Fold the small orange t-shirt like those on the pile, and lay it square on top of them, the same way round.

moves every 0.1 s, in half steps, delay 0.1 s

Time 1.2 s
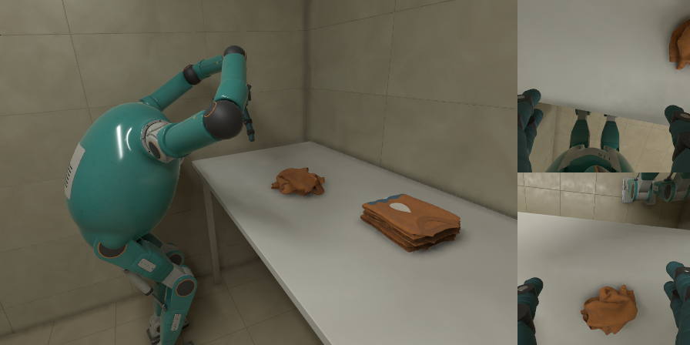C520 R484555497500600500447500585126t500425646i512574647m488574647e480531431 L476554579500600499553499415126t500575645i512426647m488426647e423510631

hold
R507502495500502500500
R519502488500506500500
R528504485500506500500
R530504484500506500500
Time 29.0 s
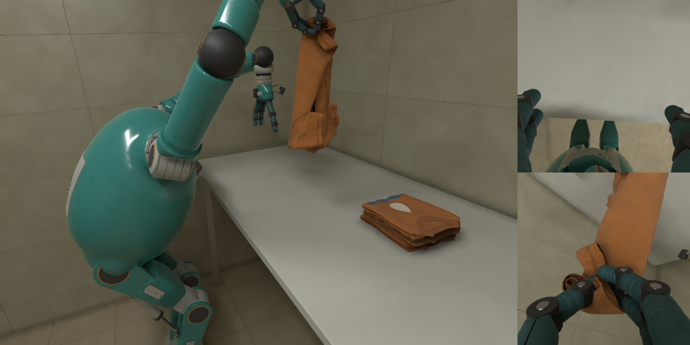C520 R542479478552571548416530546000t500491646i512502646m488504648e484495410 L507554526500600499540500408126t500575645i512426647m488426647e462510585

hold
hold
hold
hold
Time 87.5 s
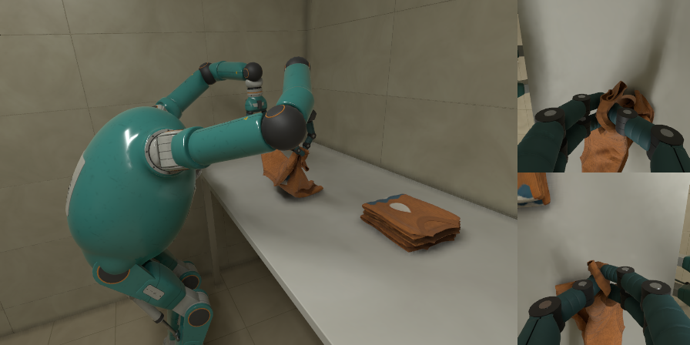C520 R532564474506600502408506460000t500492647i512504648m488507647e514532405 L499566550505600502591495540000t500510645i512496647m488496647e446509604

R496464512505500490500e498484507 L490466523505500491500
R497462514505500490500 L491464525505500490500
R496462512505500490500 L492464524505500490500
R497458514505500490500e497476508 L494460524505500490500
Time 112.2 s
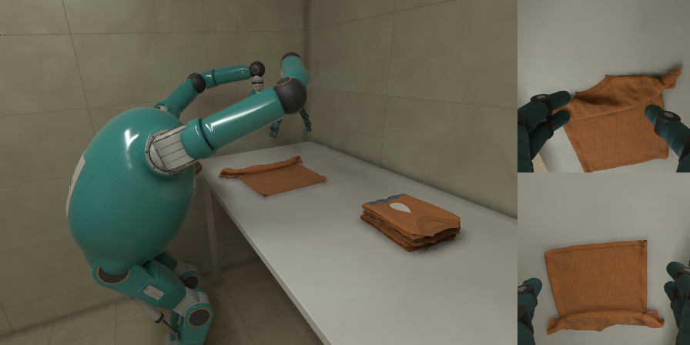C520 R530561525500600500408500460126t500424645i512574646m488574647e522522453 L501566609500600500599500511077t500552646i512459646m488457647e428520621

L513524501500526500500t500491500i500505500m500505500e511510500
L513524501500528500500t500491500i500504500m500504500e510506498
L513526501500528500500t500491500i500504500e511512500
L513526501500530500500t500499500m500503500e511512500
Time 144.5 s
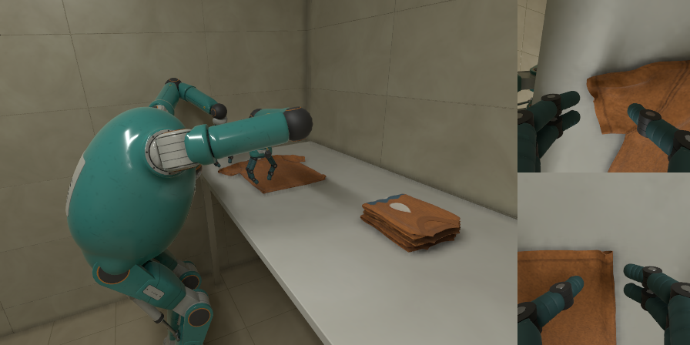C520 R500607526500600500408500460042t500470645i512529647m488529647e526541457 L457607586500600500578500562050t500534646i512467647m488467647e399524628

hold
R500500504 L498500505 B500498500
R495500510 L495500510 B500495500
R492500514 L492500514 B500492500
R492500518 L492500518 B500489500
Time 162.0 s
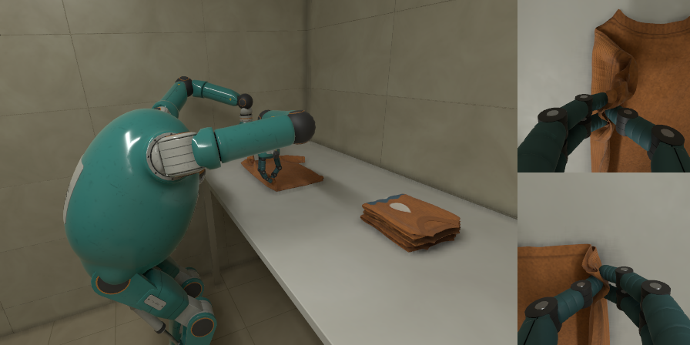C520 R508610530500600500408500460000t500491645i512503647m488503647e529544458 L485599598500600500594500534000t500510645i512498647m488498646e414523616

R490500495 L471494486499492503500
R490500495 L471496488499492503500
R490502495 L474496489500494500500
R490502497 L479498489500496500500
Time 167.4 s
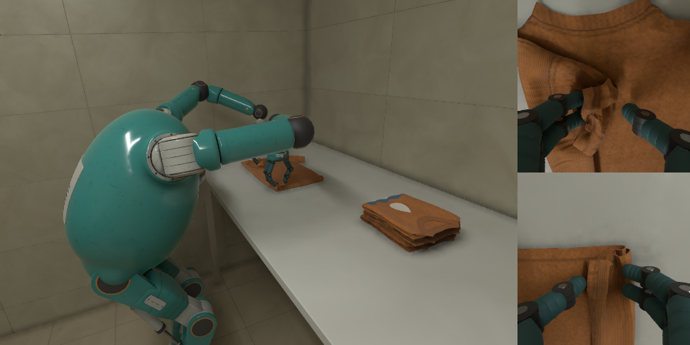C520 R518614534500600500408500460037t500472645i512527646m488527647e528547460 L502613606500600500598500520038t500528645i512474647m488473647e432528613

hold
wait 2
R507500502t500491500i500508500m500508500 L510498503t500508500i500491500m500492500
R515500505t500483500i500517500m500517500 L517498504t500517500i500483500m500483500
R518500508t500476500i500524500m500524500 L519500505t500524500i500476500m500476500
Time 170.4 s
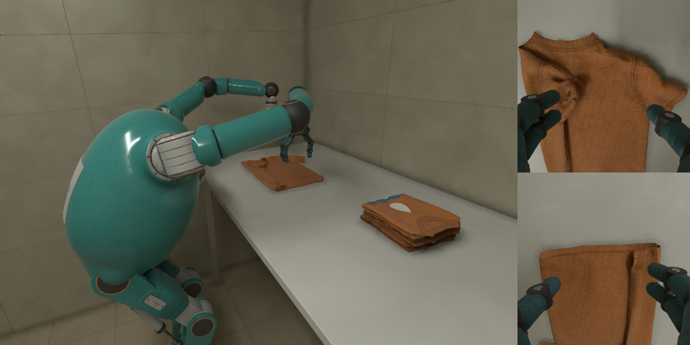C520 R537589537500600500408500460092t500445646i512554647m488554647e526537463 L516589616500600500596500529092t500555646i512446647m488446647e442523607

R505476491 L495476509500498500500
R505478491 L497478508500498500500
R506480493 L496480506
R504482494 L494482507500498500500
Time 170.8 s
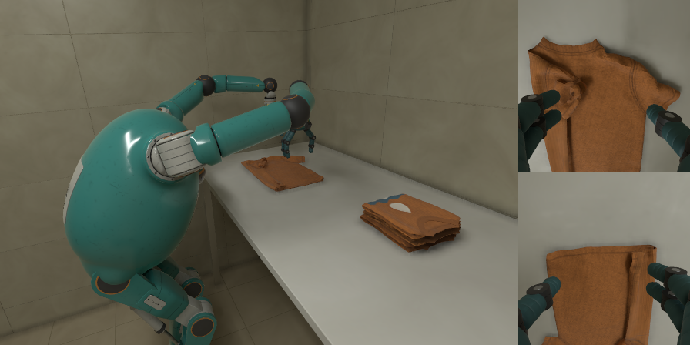C520 R539584535500600500408500460092t500445646i512554647m488554647e525533462 L515584618500600500595500531092t500555646i512446647m488446647e441522607

R502484495 L496484506
L498492505
R502498499 L499498503
hold
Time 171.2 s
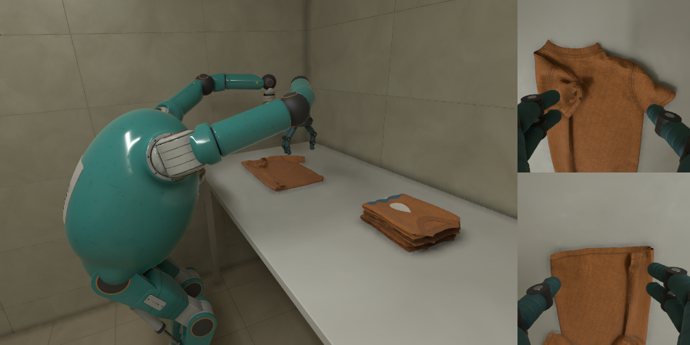C520 R539581534500600500408500460092t500445646i512554647m488554647e525532461 L514581619500600500595500531092t500555646i512446647m488446647e440521607

L500500500
L499500498t500504500i500496500m500495500
L499504492500502500500t500513500i500487500m500487500
L496508484500506500500m500487500
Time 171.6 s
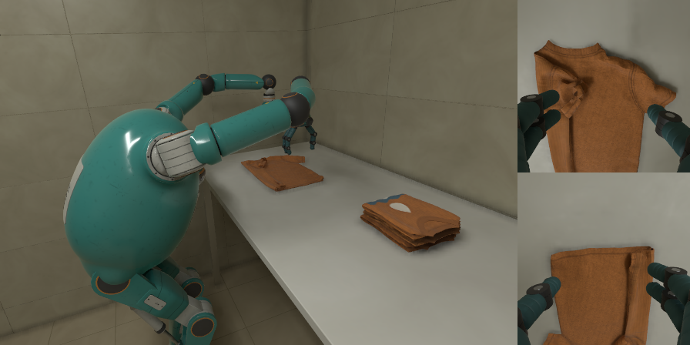C520 R540581534500600500408500460092t500445646i512554647m488554647e525532461 L514581619500600500595500531096t500557646i512444647m488444647e440521607

L495512481500508500500t500509499
L496514478500510500500e494494500
L495516476500512500500
L494518474498512501500
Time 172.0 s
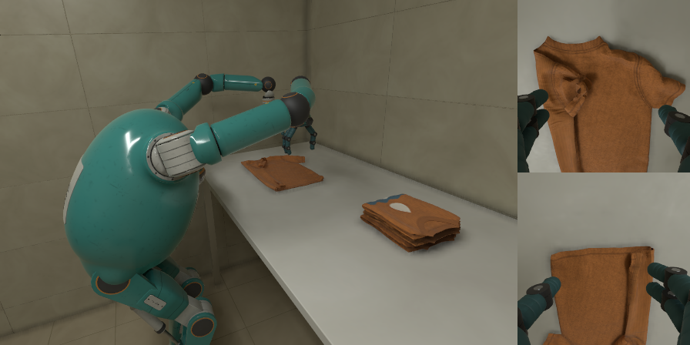C520 R540581534500600500408500460092t500445646i512554647m488554647e525532461 L513584614500600500597500525118t500568645i512434647m488433647e438520608

L492522475498512501500
L492524475500512500500
L492526475500514500500
L492526475500514500500
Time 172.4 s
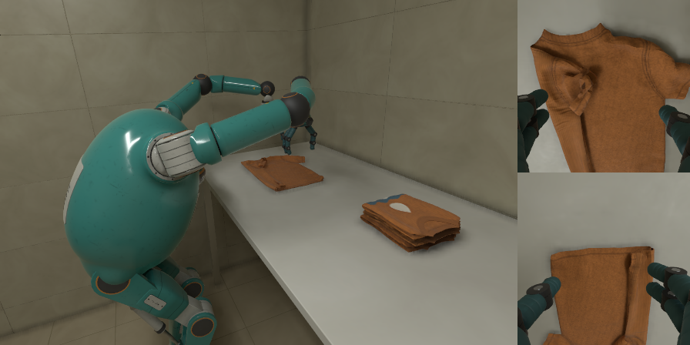C520 R540581534500600500408500460092t500445646i512554647m488554647e525532461 L511589609500600500599500516118t500569645i512433647m488433647e437521608

L493528477500514500500
L494530479500516500500
L494532479498516501500
L495532481498514501500
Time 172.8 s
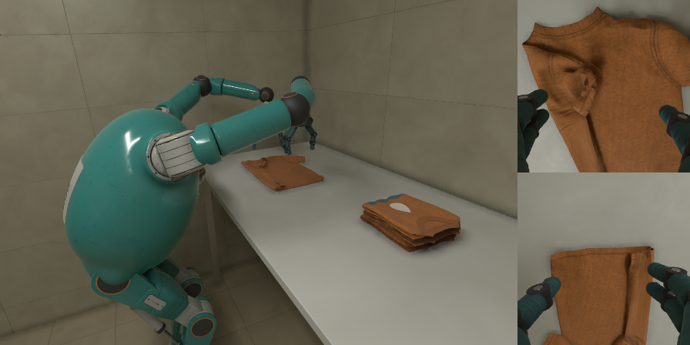C520 R540581534500600500408500460092t500445646i512554647m488554647e525532461 L510595604500600500600500504119t500569645i512433647m488433647e436522609

L495534483500514500500
L494532485500514500500
L493532488500514500500
L494532491500512500500
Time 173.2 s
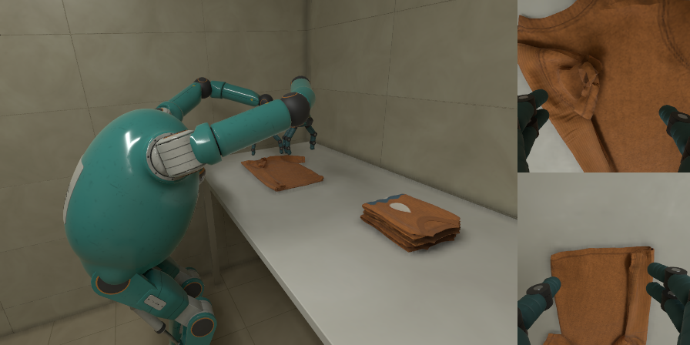C520 R540581534500600500408500460092t500445646i512554647m488554647e525532461 L509602600500600500600500493119t500569645i512433647m488433647e437525610

L497532493500510500500
L497532493500508500500e506502498
L495530493e504502499
L496528495500504500500
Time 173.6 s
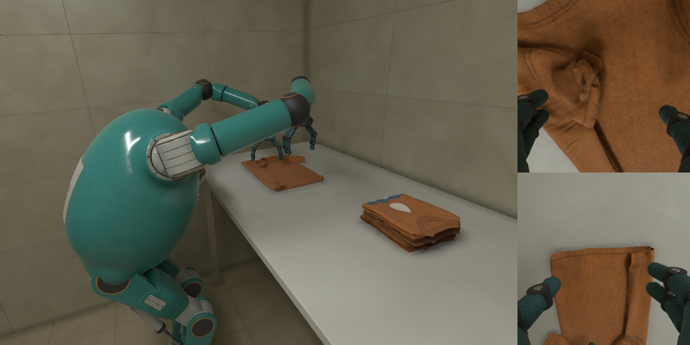C520 R540581534500600500408500460092t500445646i512554647m488554647e525532461 L508609598500600500599500486119t500569645i512433647m488433647e438527610

L497528499
L499522498500504500500
L499512498
L500504500
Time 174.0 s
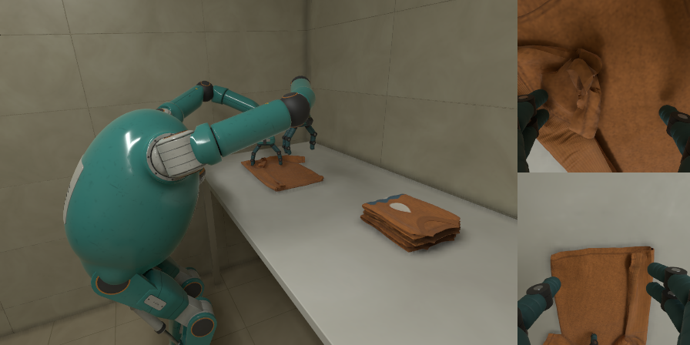C520 R540581534500600500408500460092t500445646i512554647m488554647e525532461 L507614598500600500599500484119t500569645i512433647m488433647e439529611

hold
hold
L504500500
L508500499
L512500497
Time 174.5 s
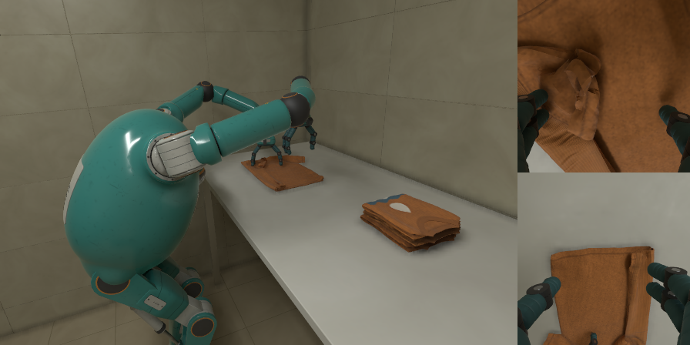C520 R540581534500600500408500460092t500445646i512554647m488554647e525532461 L508615598500600500599500484119t500569645i512433647m488433647e439529611

L514500497
L514500499
L514500499
L516500498
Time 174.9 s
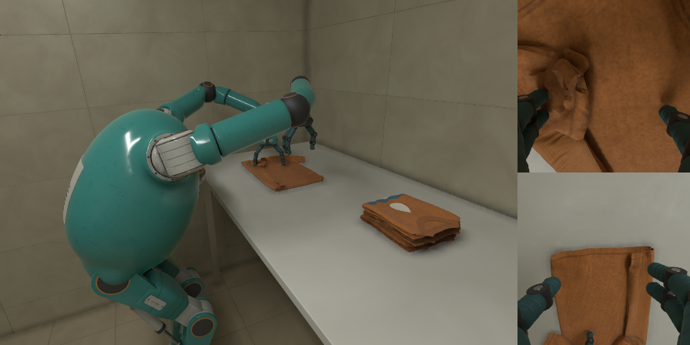C520 R540581534500600500408500460092t500445646i512554647m488554647e525532461 L511615597500600500599500484119t500569645i512433647m488433647e441529609

L516500498
L516500498
L518500497
L518500497
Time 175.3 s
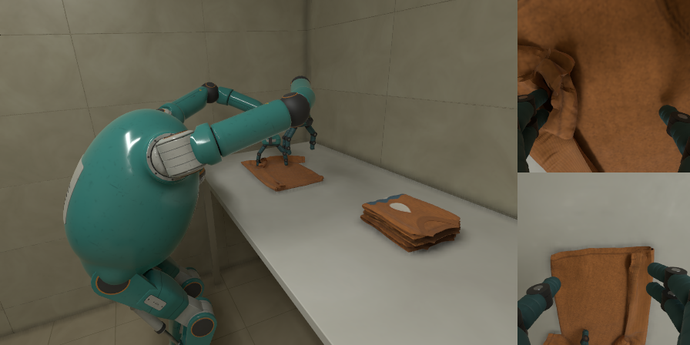C520 R540581534500600500408500460092t500445646i512554647m488554647e525532461 L514615597500600500599500484119t500569645i512433647m488433647e445530608

L518500497
L519500499
L519498499
L518500497
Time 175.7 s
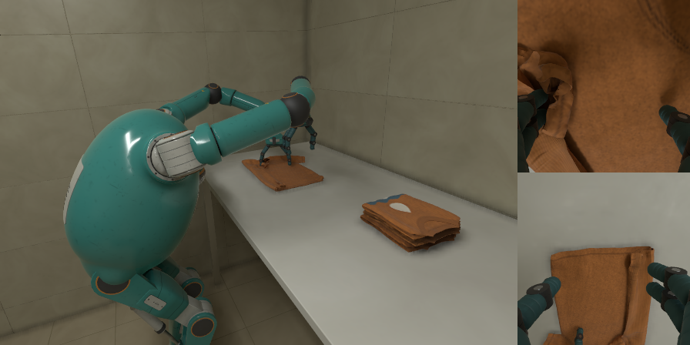C520 R540581534500600500408500460092t500445646i512554647m488554647e525532461 L518615596499600500599501484119t500569645i512433647m488433647e448531606

L520500496
L521500498
L518500497
L516500498
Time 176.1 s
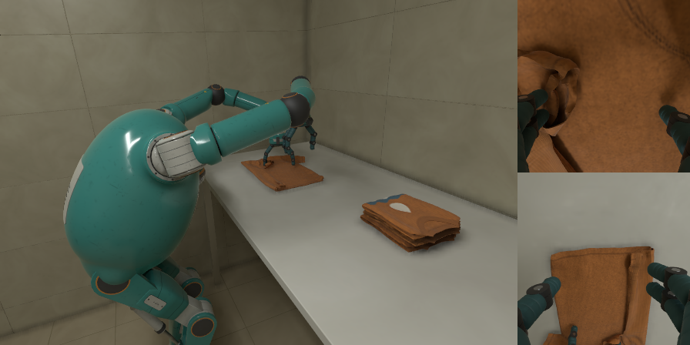C520 R540581534500600500408500460092t500445646i512554647m488554647e525532461 L523615596500600500599500484119t500569645i512433647m488433647e452532604

L518500497
L519500499
L519500499
L518500497
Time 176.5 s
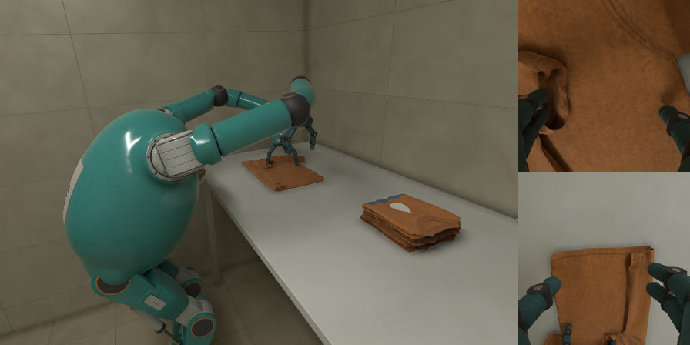C520 R540581534500600500408500460092t500445646i512554647m488554647e525532461 L527615595499600500599501484119t500569645i512433647m488433647e455534602

L516500498
L516500498
L514500499
L514500499
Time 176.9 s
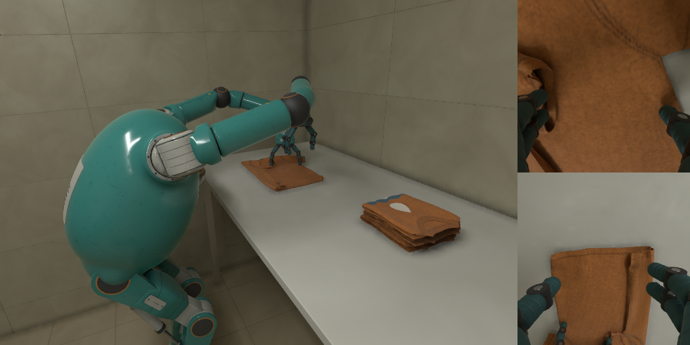C520 R540581534500600500408500460092t500445646i512554647m488554647e525532461 L530615595499600500599500484119t500569645i512433647m488433647e458535600

L512500497501500497500
L512500497
L511498500
L506500500
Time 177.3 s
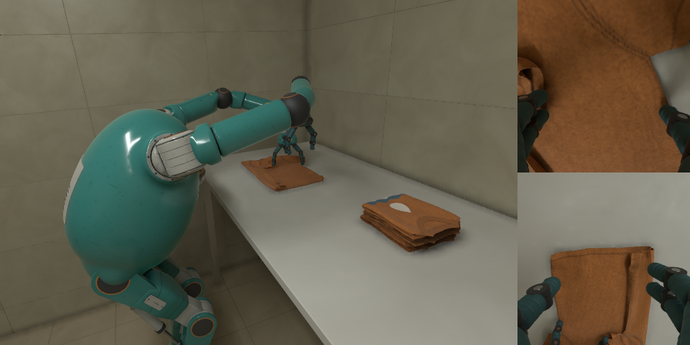C520 R540581534500600500408500460092t500445646i512554647m488554647e525532461 L533615594501600500599499484119t500569645i512433647m488433647e460536598

hold
hold
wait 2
R501504502t500507500i500495500m500496500 L503492501500498500500t500492501i500505500m500505500
R503506501 L506484504501496502500t500485501i500511500m500511500
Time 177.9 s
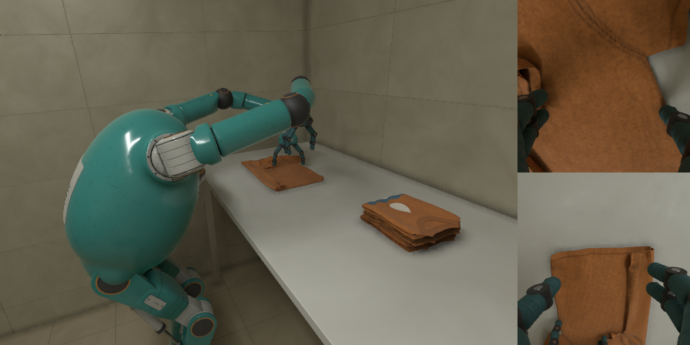C520 R540581534500600500408500460092t500445646i512554647m488554647e525532461 L533615594501600500599499484119t500569645i512433647m488433647e461536597

R503510503t500505500i500495500m500496500 L508478503501496502500t500487500i500511499m500511499
R505512502i500497500m500496500 L508478503500494500500i500510500m500511500
R503512503 L507476506500494500500t500497500i500510500m500510500
R504512505t500498500i500498500m500499500 L507476508500494500500t500497500i500505500m500505500
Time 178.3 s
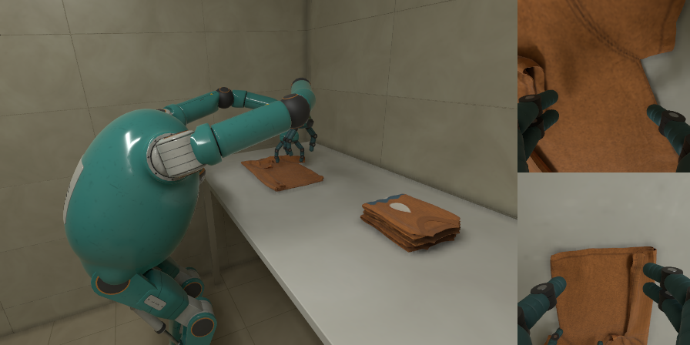C520 R540583535500600500408500460081t500451646i512549647m488550647e525533462 L535611595500600500599500487093t500555646i512445647m488445647e462535596

R506514504t500506500i500493500m500494500 L506476509500492500500t500495500i500504500m500505500
R506514504t500501500i500498500m500498500 L504476511500492500500t500502500i500502500
R506514504t500507500i500495500m500494500 L501476514500492500500t500493501i500510500m500510500
R506516504t500498500i500503500m500502500 L498478518500492500500t500497500i500501500m500501500
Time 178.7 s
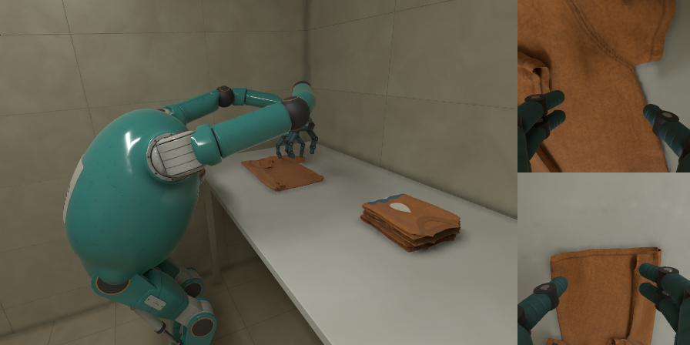C520 R541586536500600500408500460075t500453646i512544647m488545647e525535463 L536605597500600500600500493083t500552646i512451647m488451647e462534595

R506516504 L494478524500492500500t500491500i500506500m500506500
R506516504 L493478526500490500500t500500499i500497500m500497500
R506516504 L492480529500490500500m500497500
R506516504 L488482530500492500500e489486504
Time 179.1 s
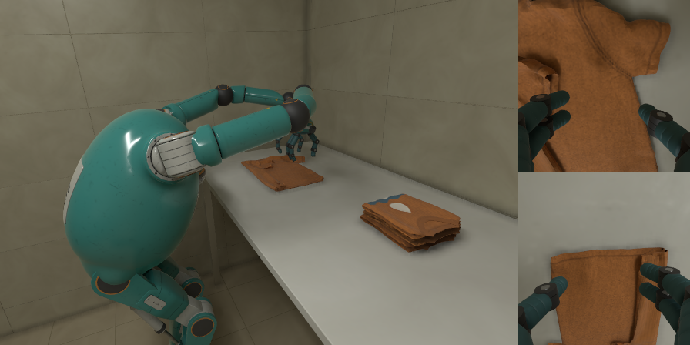C520 R543589537500600500408500460078t500452646i512547647m488547647e525537464 L535600602500600500600500499073t500546646i512456647m488456647e461532596

R506514504 L486484531500494500500
R504512505 L486484531500494500500
R504512505 L486488529500492500500i500499500
R503512503499498503500 L486490529500492500500
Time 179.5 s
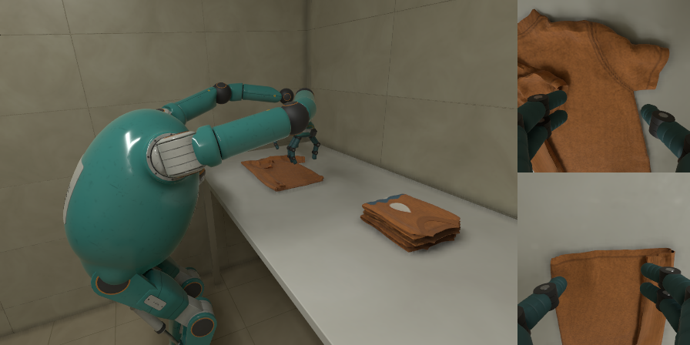C520 R544592538500600500408500460078t500452646i512547647m488547647e525539465 L532597608500600500600500505079t500549645i512453647m488453647e459530597

R503510501 L486492525
R503508503500500500500 L489494521500496500500
L494498511
L497500503
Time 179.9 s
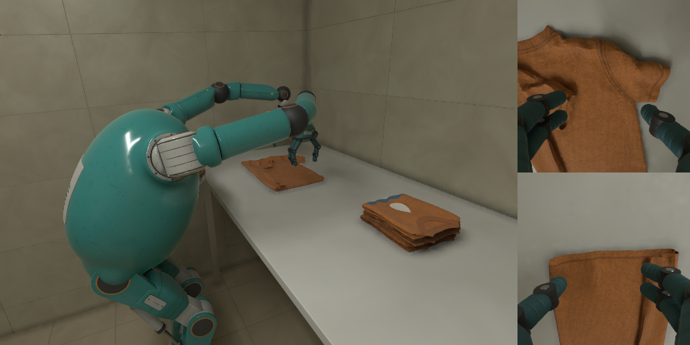C520 R545595538499600500408499460078t500452646i512547647m488547647e525540466 L530595614500600500600500509079t500549645i512453647m488453647e457530599

hold
hold
B501500500
B510500500
B525500500
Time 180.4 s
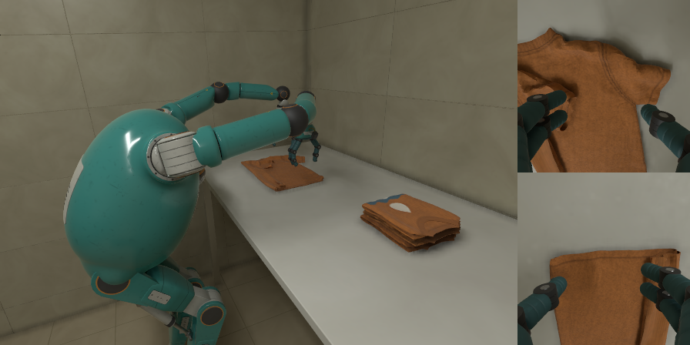C520 R545595538500600500408500460078t500452646i512547647m488547647e525540467 L529595615500600500600500510079t500549645i512453647m488453647e456530600

B538500500
R510508503 B543500500
B538500500
B524500500
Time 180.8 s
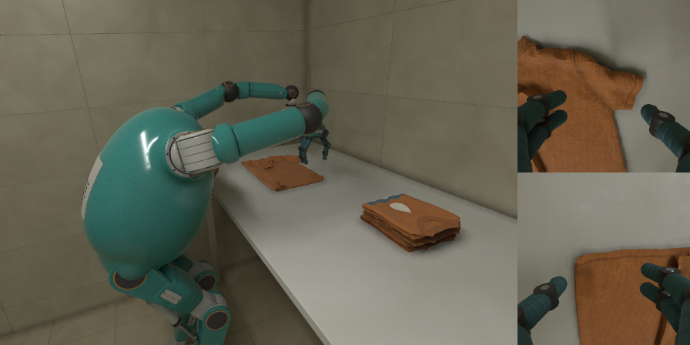C520 R558595544499600500408499460078t500451646i512547647m488547647e538540472 L543595620500600500600500510079t500549645i512453647m488453647e469530605

hold
hold
hold
hold
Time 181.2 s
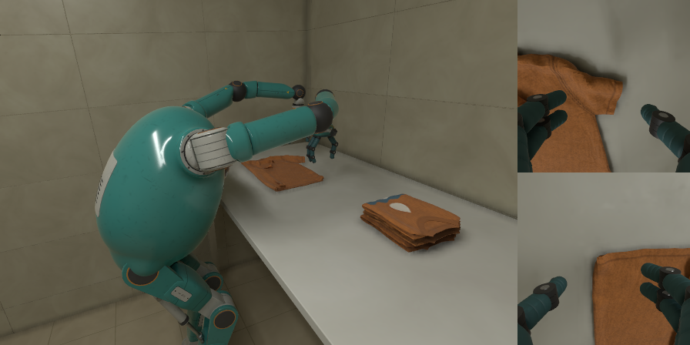C520 R563595546499600500408499460079t500451646i512547647m488547647e544540475 L548595623500600500600500510079t500549645i512453647m488453647e475530608

hold
hold
hold
R499506503t500504500i500497500m500497500 L502504499500502500500t500497500i500503500m500503500
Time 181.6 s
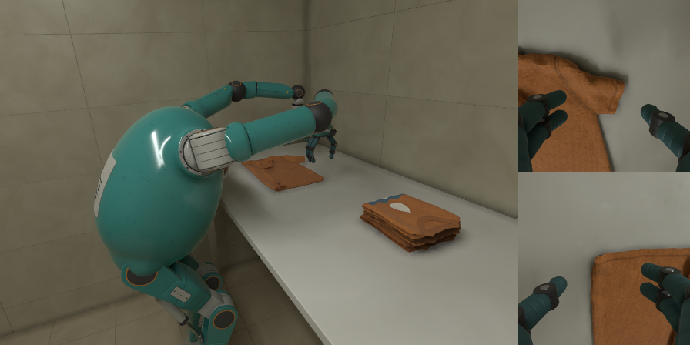C520 R563595546500600500408500460079t500451646i512547647m488547647e543540474 L548595623500600500600500510079t500549645i512453647m488453647e475530608

R503512507t500512500i500488500m500489500 L506512500t500488500i500511500m500511500
R504518511499502503500i500488500m500488500 L510518498501504502500i500512500m500512500
R504518511t500510500i500488500m500488500 L510518498501504502500t500490500i500512500m500512500
R502522510499502503500t500503500i500498500m500497500 L510520498499504503500t500497500i500503500m500503500
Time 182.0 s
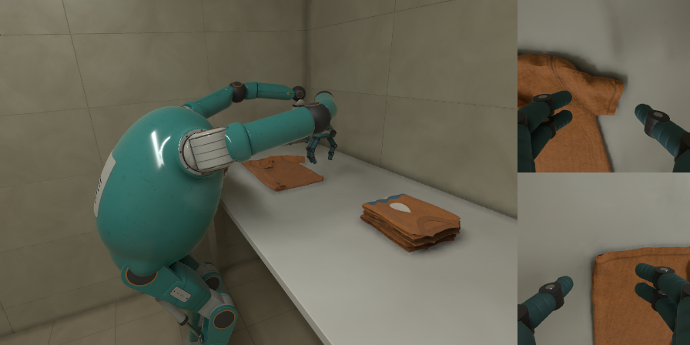C520 R564597548499600500408499460061t500460646i512539647m488539647e543542476 L549597622499600500600501508062t500540645i512461647m488461647e476531607

R502524510t500507498i500494499m500495499 L510522498499504503500t500488498i500509498m500509498
R503526512499502503500t500503500i500497500m500496500 L511524500501506504500t500498500i500503500m500502500
R504526511t500505500i500495500m500495500 L511526500501506502500t500490498i500509498m500509498
R504526509499502503500t500502500i500498500m500498500 L510526498501506502500t500503501i500499501m500499501
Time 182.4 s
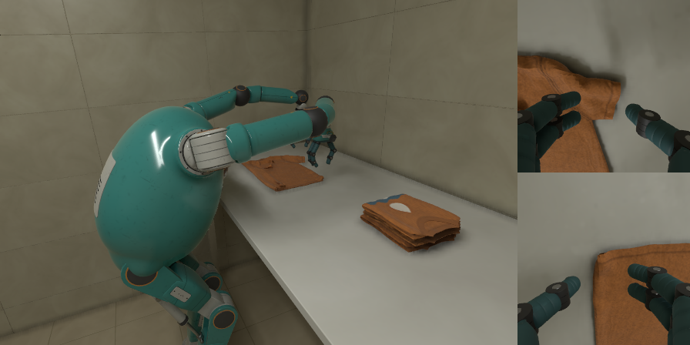C520 R564602550497600499408497462048t500467645i512532646m488533646e541545480 L551602622497600500600503504045t500531645i512469646m488469646e480536604

R503526507t500513497i500491498m500491498 L507526497501506502500
R500528506498502501500t500502500i500498500m500498500 L506526498501504502500i500496501
R501528504t500506499i500495499m500495499 L506526498499504503500
R501526504t500495501i500502501m500502501 L504524500
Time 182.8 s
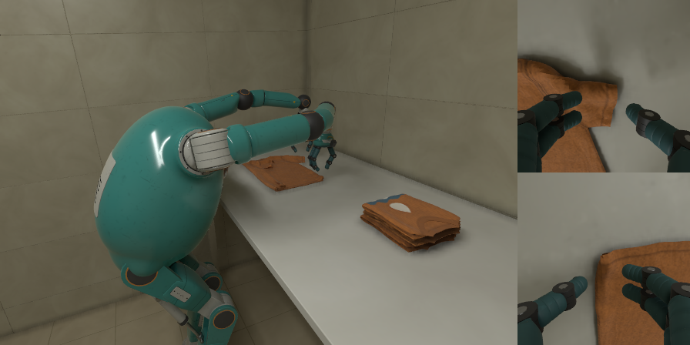C520 R565608552496600498407495463034t500475644i512526645m488526646e540549483 L553608622496600500600504500047t500533645i512469647m488469647e484540602

R501526504 L504524499
R501524502t500496501 L502524499
R501522502 L502520499
R501518502 L502516499
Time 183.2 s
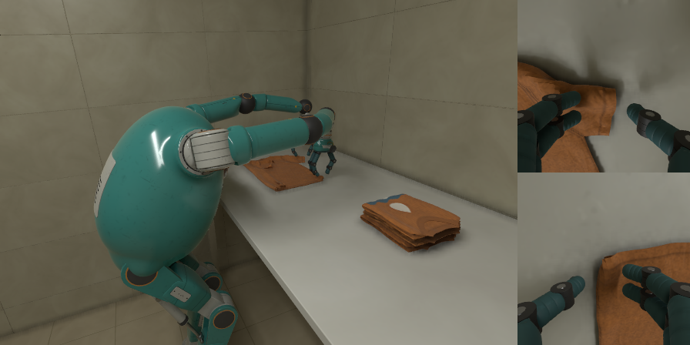C520 R565614552496600498407495463040t500471645i512528646m488528647e539552485 L553613621495600500600505499048t500533645i512468647m488468647e485544601

R500516500 L502516499
hold
hold
hold
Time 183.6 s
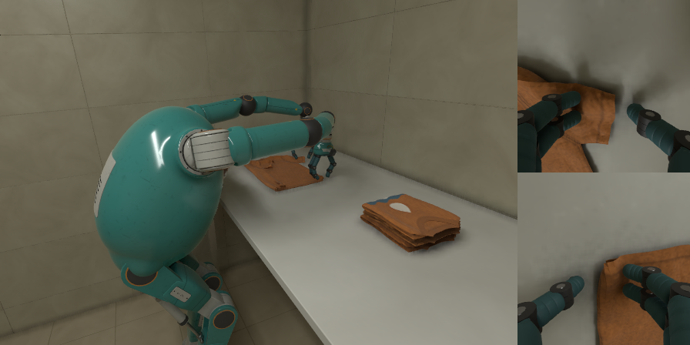C520 R565617552496600498407495463040t500470645i512528646m488528647e539554485 L554616621495600500600505499048t500533645i512468647m488468647e486546600

hold
L500500500
R500502500 L500502500
R500504500 L500504500
R500506500 L500506500
R500506500 L500506500
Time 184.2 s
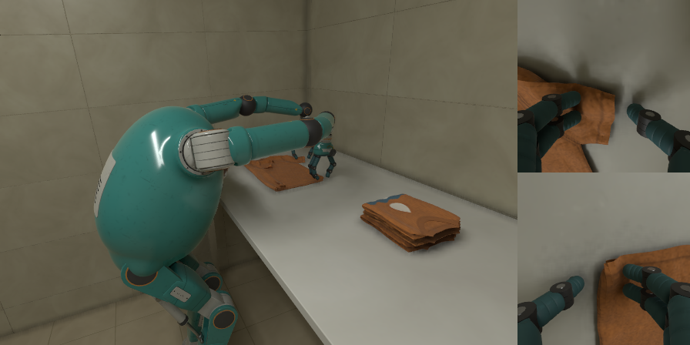C520 R565617552496600498407495463040t500470645i512528646m488528647e539554485 L554616621495600500600505499048t500533645i512468647m488468647e486546600

R500504500 L500506500
R500506500 L499506498
L500506500
hold
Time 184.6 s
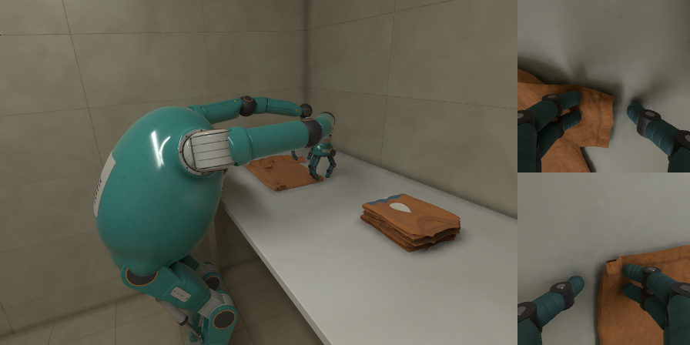C520 R565618552496600498407496463040t500471645i512528646m488528647e539554485 L554617621495600500600505499048t500533645i512468647m488468647e486546600

R500504500 L500506500
hold
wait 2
Rt500499501
Lm500499500
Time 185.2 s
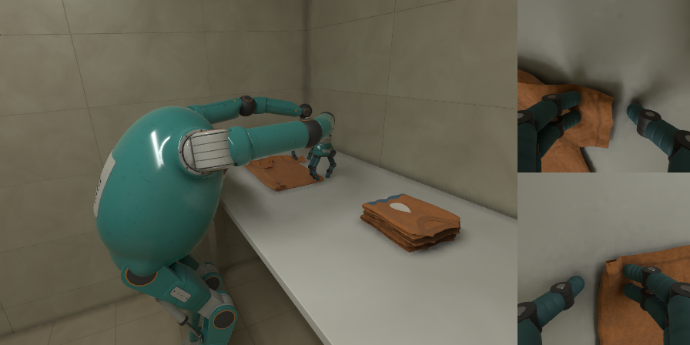C520 R565618552496600498407496463040t500471645i512528646m488528647e539554485 L554618621495600500600505499048t500533645i512468647m488468647e486546600

hold
R500506500
hold
Rt500504500i500496500m500496500 Lt500496501i500504500m500505500
Rt500505500m500495500 Lt500495500i500505500
Rt500505500i500496500m500495500 Li500505500m500505500
R497504499499500503500t500505500i500496500m500495500 L498506501501500502500t500494500i500505500m500505500
R497504499t500505500i500496500m500495500 Lt500495500i500505500m500505500
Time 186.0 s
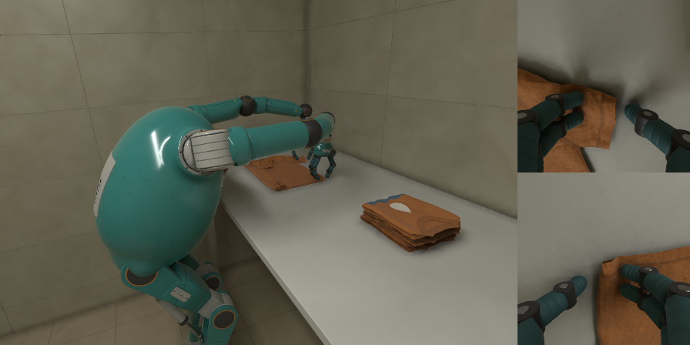C520 R565618552497600498407496463033t500474646i512525646m488524647e539554485 L554618621495600500600505499042t500530646i512471647m488471647e486546600

Rt500505500i500496500m500495500 Lt500495500i500505500m500505500
Rt500505500i500496500m500495500 Lt500495500i500505500m500506500
Rt500505500i500496500m500495500 Lt500495500i500505500m500506500
Rt500505500i500496500m500495500 Lt500495500i500505500m500506500
